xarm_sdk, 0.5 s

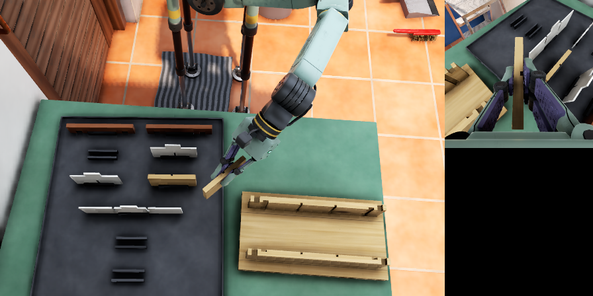R 801 79 177, 54 -53 -65, -70 -71 0, 11. Base. Camera 1089 78 1048, -38 -1 -93, -7 100 2
arm.set_servo_cartesian([801.4, 79.5, 176.7, 180.0, -49.2, -44.5])
arm.set_gripper_position(79)
base.move(0.0, 0.0, 0.0)

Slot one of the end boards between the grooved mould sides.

arm.set_servo_cartesian([833.6, 207.0, 184.4, 180.5, -48.7, -31.0])
arm.set_gripper_position(0)
base.move(0.1, 0.0, 0.0)
